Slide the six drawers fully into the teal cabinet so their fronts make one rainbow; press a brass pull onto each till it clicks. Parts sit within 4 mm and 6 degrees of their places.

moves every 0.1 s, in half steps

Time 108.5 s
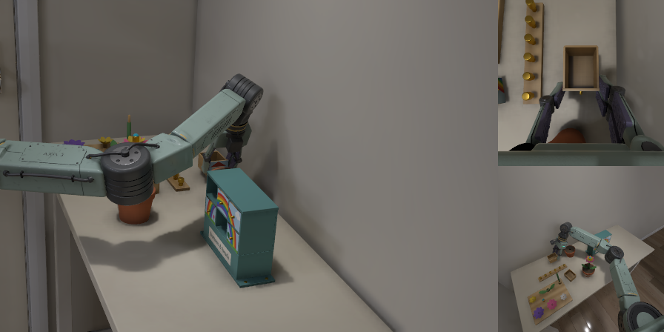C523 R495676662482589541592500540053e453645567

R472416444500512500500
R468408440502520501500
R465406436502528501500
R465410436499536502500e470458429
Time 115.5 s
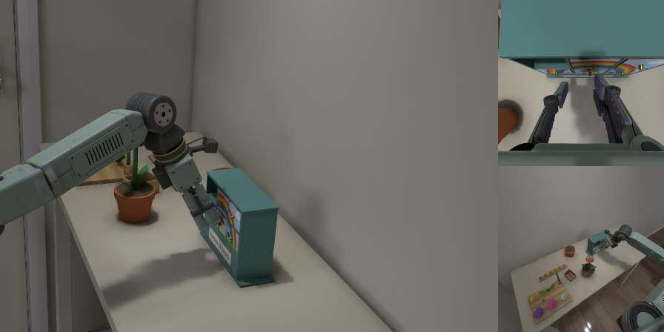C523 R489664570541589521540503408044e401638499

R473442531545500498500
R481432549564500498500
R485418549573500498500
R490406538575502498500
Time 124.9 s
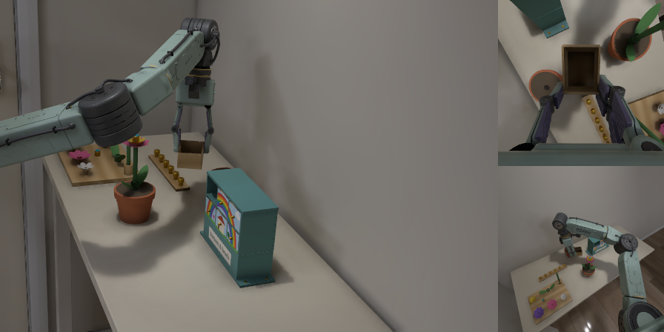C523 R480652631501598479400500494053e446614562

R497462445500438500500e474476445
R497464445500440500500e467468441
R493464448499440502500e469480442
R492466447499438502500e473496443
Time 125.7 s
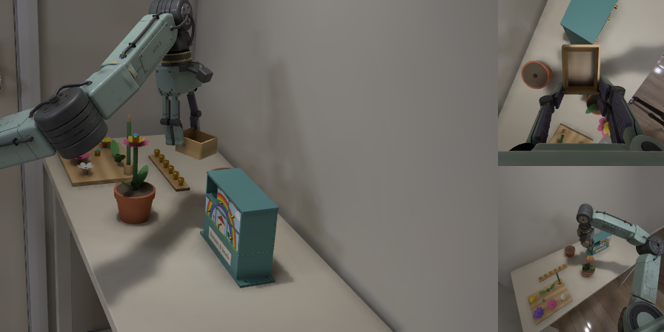C523 R477638607518598489444501417053e433610536

R489482440499438502500e462512438
R487490439500438500500e454510436
R486496436500438500500e448512435
R483504437499440502500e444514437
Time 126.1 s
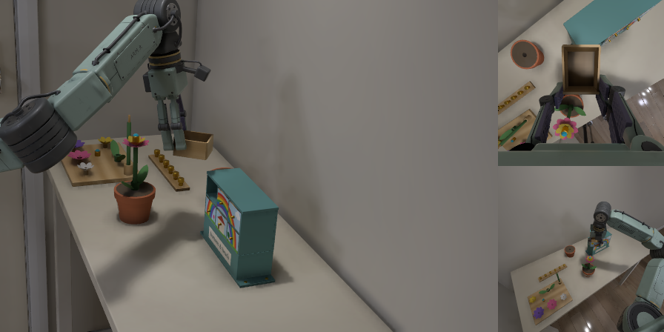C523 R474635593521598498487500401053e422613522

R481522441499440502500e449528440
R480538440500442500500e442534436
R479554444500450500500e446544441
R482564448499462502500e449542449
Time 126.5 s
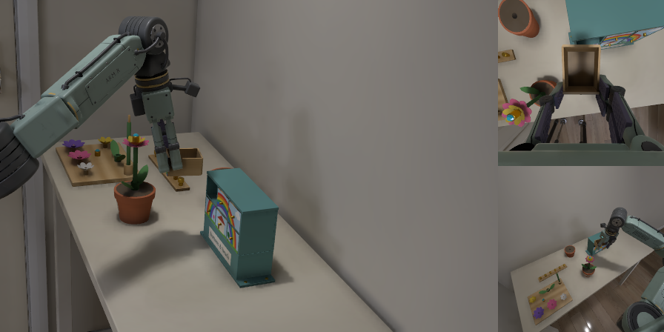C523 R470642580520598506529500404053e411620509

R489566455499476502500e450530459
R501554466500490500500e467524474
R520536486e497514494
R536516505e522504510
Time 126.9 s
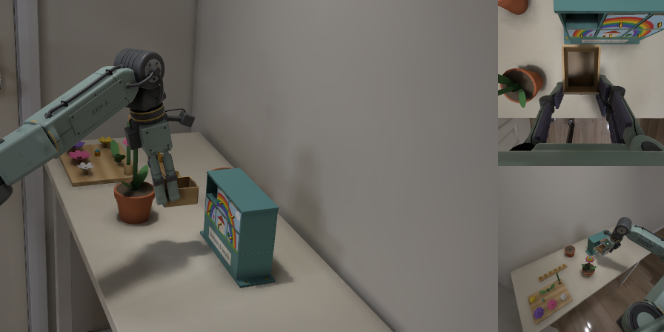C523 R470654573519598509539500408053e404625503

R534504513e528498516
R523500511e520494514
R511498504
hold
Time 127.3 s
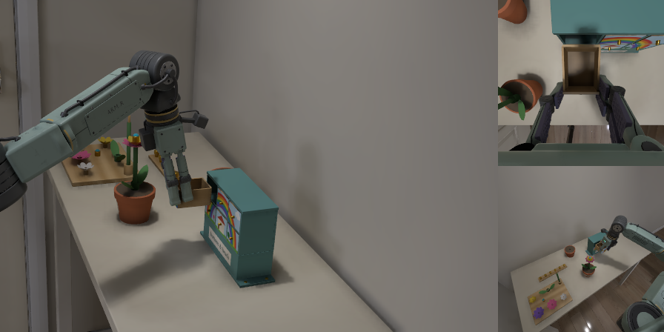C523 R476655575519598508539500408053e408625506

R500500500
hold
hold
R505500503
R510500506500498500500
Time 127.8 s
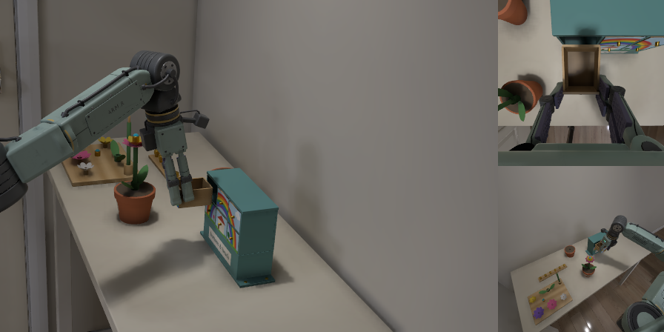C523 R477655576519598508539500408053e409625506

R517500507
R521500508
R528500512
R533502515
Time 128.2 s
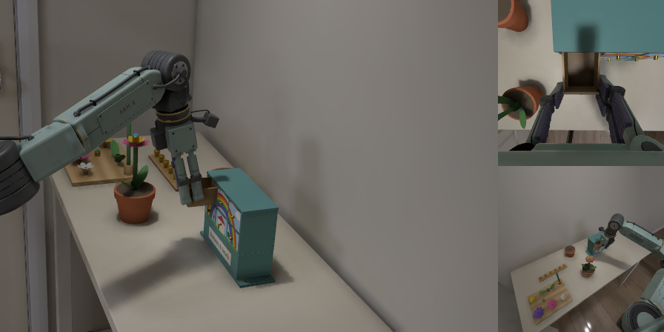C523 R482655578519598508540500408053e413625509

R533502515e522494518
R528500512e517494515
R518500508e514494513
R513500505
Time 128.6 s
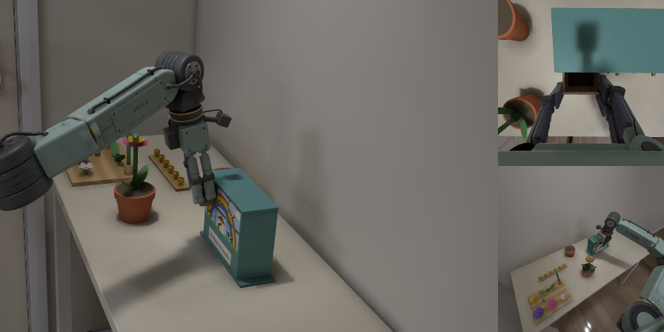C523 R487655580519598508540500408053e417624512

hold
hold
R500500500
hold
R500500500500500500511
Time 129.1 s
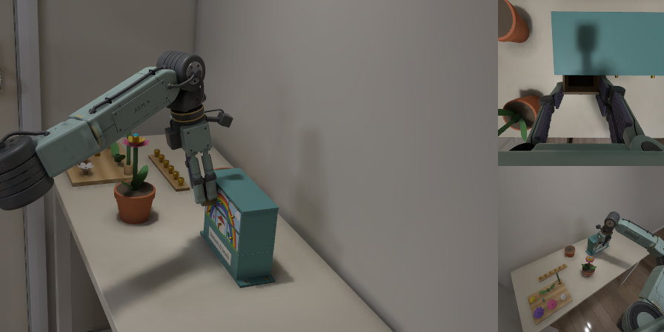C523 R488655580519598508540500408053e418624512

hold
R498502499
R496502500
R492502498
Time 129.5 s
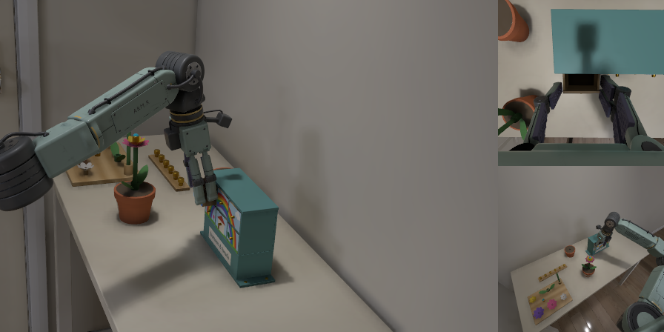C523 R487655580519598508540500408064e417624512

R487500495501500498500
R482498492504500493500
R473500487506500485500
R462500485509502480500
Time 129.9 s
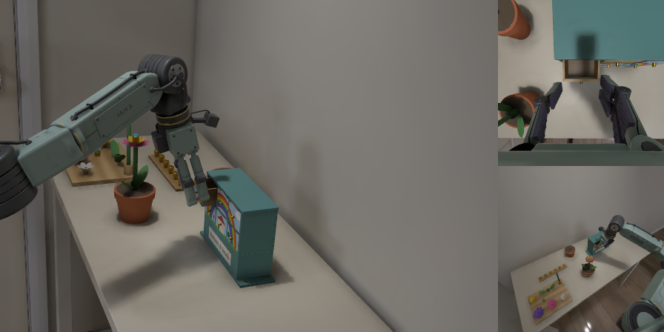C523 R482655578527596511540500408064e412626508

R463500497508502482500e449522464
R474500508505500487480e469506482
R501500519
R524500523
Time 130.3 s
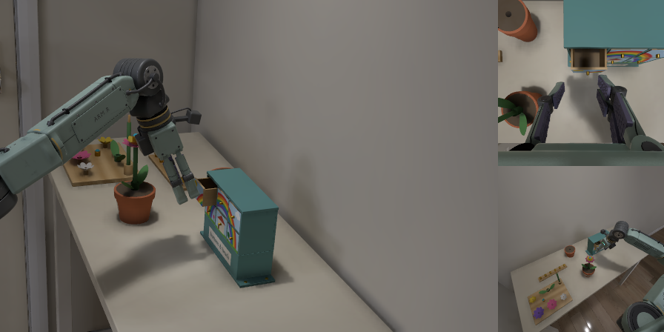C523 R479655580534593515539500408053e405629503

R535502520
R533500515
R526500511
R517500507
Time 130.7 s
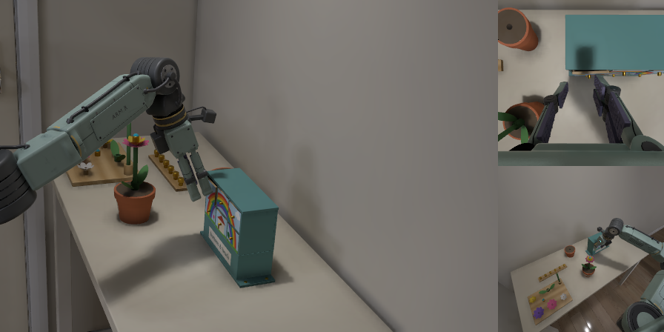C523 R485655583534593515539500408044e412628507

R510500506501500498500
R507500504
hold
R504500500
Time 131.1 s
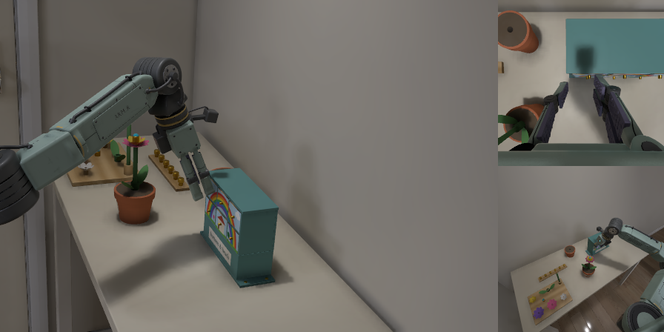C523 R486655584534593515539500408044e413628508

R504500500
hold
R503500499
R491498495
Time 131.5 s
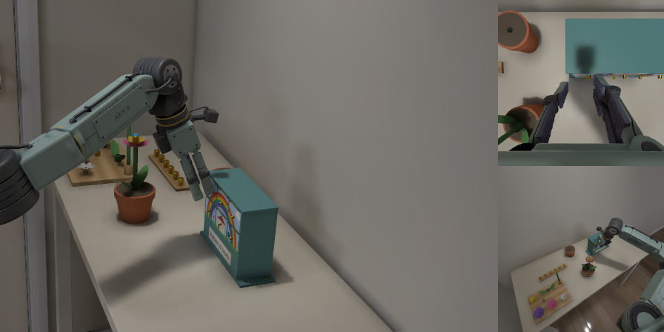C523 R486655584534593515539500408044e413628508

R479492492e479494488
R469470494500502500500e479480492
R467444501503508502484e486468501
R469422510508522507500e491450511
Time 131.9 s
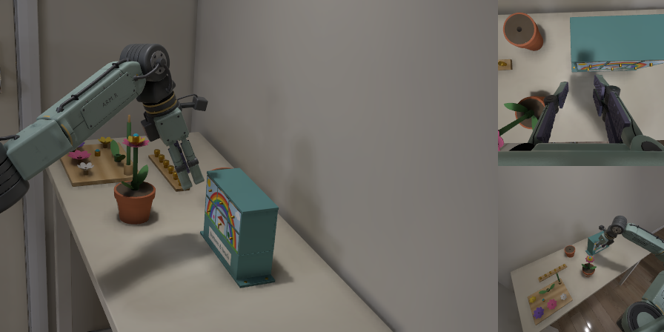C523 R480647583534593515535502406041e409625506

R473408514513538510500e496434523
R477410519516552512500e497430529
R481424521517558515500e496434530
R483442529517560515500e511454532
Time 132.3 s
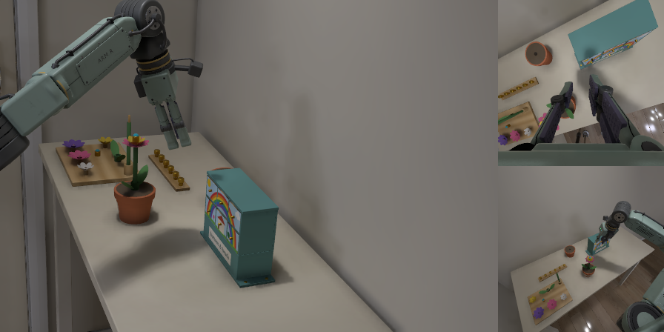C523 R475629587531594513496515401028e408610512

R483456541517562515500e524470535
R484478551518564513500e524472535
R486494556518564513500e529484533
R487510557517566515500e543500534
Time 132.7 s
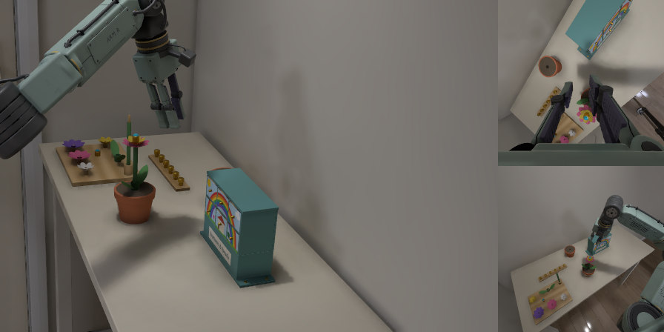C523 R471625598527595512450524417028e413605519

R490520557515566514500e543506534
R490526557515566514500e532496532
R490530552514564513500e533502531
R492532549515564511500e531504530
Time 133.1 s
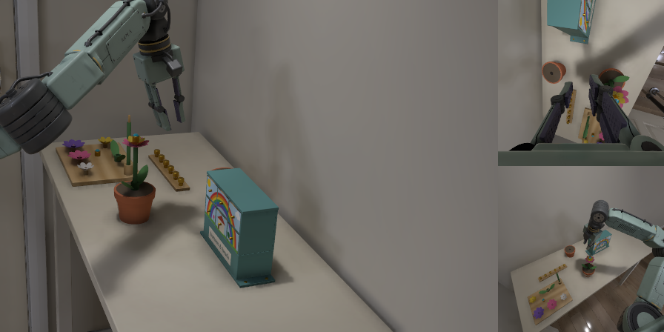C523 R469631610523597509415525453028e421605526

R494536550515566511500e537516531
R494536550512566511500e536514533
R494538550512566511500e540520535
R495538548512566511500e532512532
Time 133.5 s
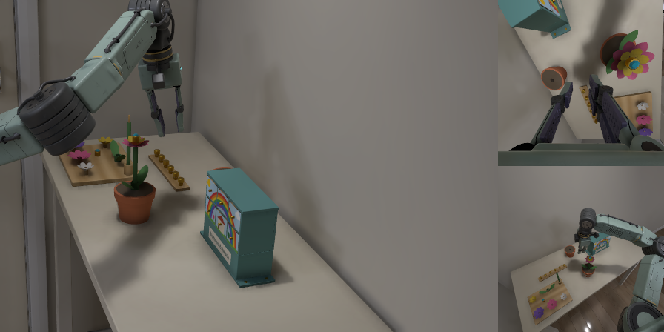C523 R468639621519598508402519501028e429608534

R495538548512566511500e523502532
R493538547510566510500e528512535
R493536547508566509500e529514538
R495536548508566509500e523504536
